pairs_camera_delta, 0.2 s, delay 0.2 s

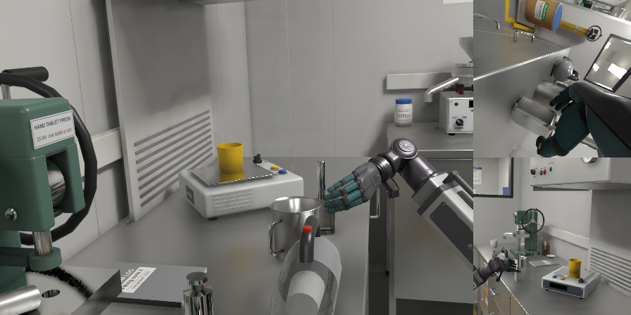R 227 109 1213, -91 37 20, -12 24 -96, 62, tips 15 9 122, 21 86 123, 4 86 123, -13 86 119, -28 87 105. Camera 1315, -6 -97 -22

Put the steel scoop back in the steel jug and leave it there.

position x=+1 y=-42 z=-14 rotation rx=+1.6 ry=-6.7 rz=+6.3 grip=-11 thumb thumb_x=+0 thumb_y=+5 thumb_z=+0 index index_x=+0 index_y=-6 index_z=+0 middle middle_x=+0 middle_y=-7 middle_z=+0 ring ring_x=+0 ring_y=-7 ring_z=+0 little little_x=+0 little_y=-5 little_z=+2
